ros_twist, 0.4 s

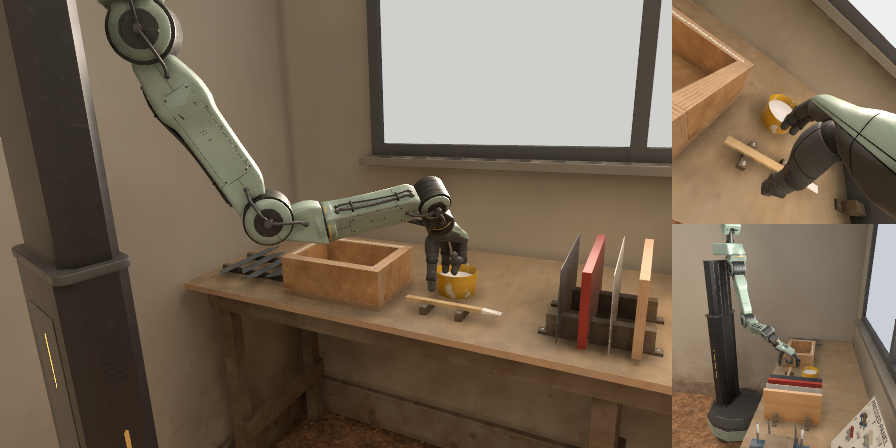R 627 -255 102, 2 5 -100, 97 22 3, 93, tips 20 -1 149, 31 110 150, 8 112 150, -13 48 80. Base. Camera -381 -963 580, 66 70 -27, 72 -69 -6

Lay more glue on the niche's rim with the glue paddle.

twist: {linear: {x: 0.000, y: -0.002, z: -0.008}, angular: {x: 0.00, y: 0.00, z: 0.00}}
gripper: {position: 0.061}
thumb: {thumb_x: 0.000, thumb_y: 0.036, thumb_z: 0.001}
index: {index_x: 0.000, index_y: -0.032, index_z: 0.001}
middle: {middle_x: 0.000, middle_y: -0.035, middle_z: 0.001}
ring: {ring_x: 0.000, ring_y: 0.000, ring_z: 0.000}
cmd_vel: {linear: {x: 0.000, y: 0.000}, angular: {z: 0.000}}
